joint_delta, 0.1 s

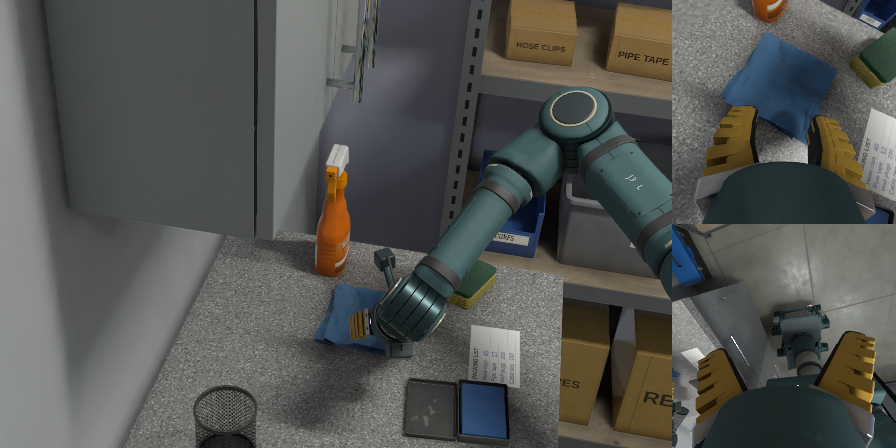R joints -43 37 -9 104 -14 52 44, 459 75 248, 0 0 -100, 0 -100 0, 87. L joints 28 68 -82 124 126 91 -138, 205 616 59, 59 30 -75, 44 -90 -1, 53. Torso joints 185. Camera -905 384 1058, 78 22 -59, 31 -95 5

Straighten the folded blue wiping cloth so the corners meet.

L487516456449426455541467
